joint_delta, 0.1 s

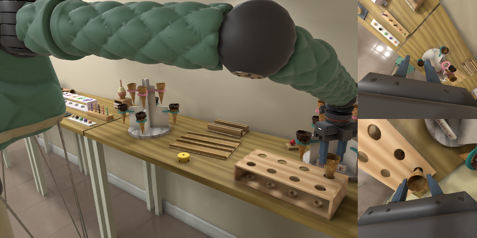R joints 81 76 -102 81 -89 69 -54, 715 -749 136, 0 0 -100, 87 -50 0, 48. L joints 110 70 -104 115 -82 91 84, 673 410 424, -1 0 -100, 64 -77 -1, 39. Torso joints 859. Base. Camera -132 -1004 555, 62 71 -33, 74 -67 -4

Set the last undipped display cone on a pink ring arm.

R522513519517497541503496
